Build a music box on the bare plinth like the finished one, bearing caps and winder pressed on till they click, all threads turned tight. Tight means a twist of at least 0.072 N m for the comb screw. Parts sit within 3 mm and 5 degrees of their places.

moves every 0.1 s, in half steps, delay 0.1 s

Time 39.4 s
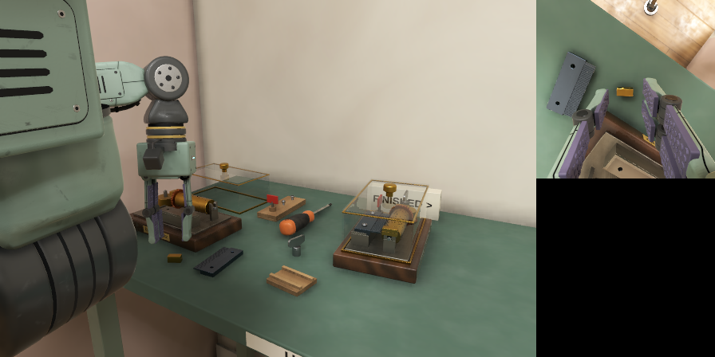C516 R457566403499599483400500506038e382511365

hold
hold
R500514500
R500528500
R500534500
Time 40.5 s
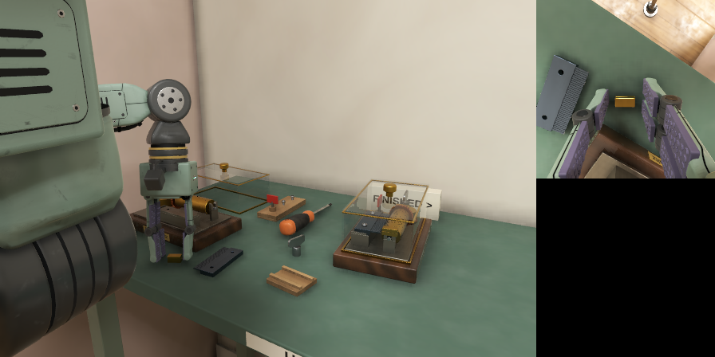C516 R457573403499599483400500506038e382515365

hold
hold
hold
hold
hold
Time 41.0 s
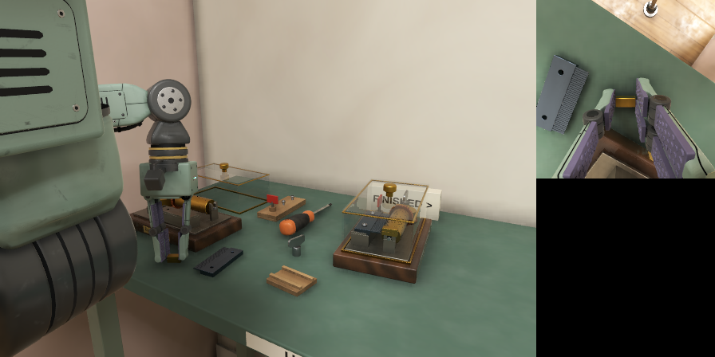C516 R458573403499599483400500506022e382515365

hold
R500496500
R500482500
R500470500
R500478500
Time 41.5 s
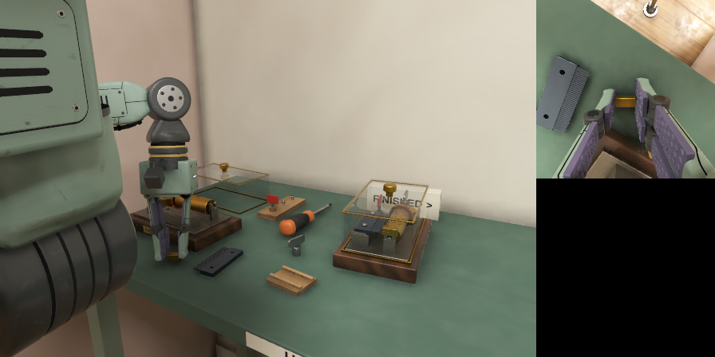C516 R458570403499599483400500506022e382513365

R500492500
hold
hold
R501490502502492500500
R503476505504484501500
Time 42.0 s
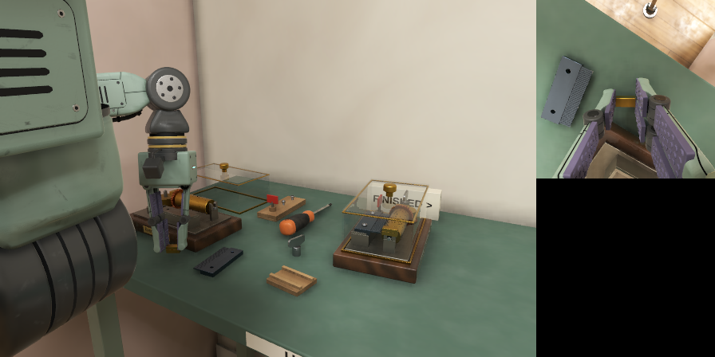C516 R458568403499599483400500504022e382512365

R508458518508468500500
R516448533510454501500
R526448550509444498500
R535452567505440495500
R539464574501438496500e540460531
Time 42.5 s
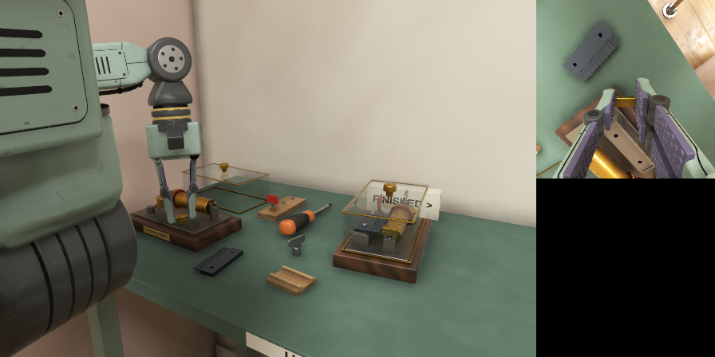C516 R463555414506599491407502462022e387503367

R538476576497438495500
R538490571495442497500
R533502564493448496500
R522514543495462497500
R511518523496476499500
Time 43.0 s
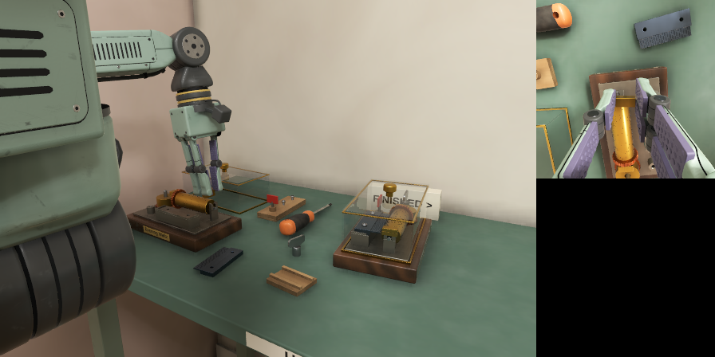C516 R472553431514599490436501423022e397499377

R502512507498490500500
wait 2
R500500500500500500500
hold
R500506500
R500510500
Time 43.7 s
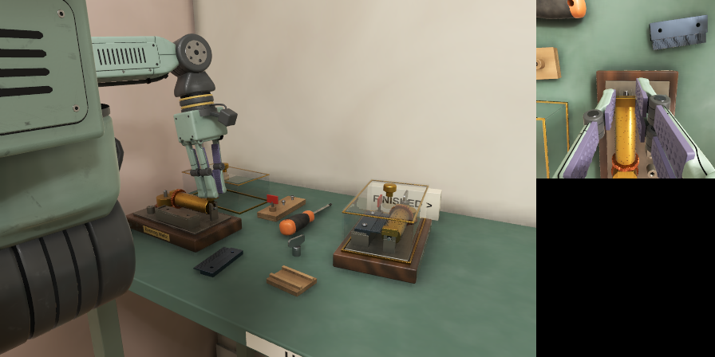C516 R472555432514598489440500420022e397500377

R500510500
R500506500
hold
R500502498
R500502500
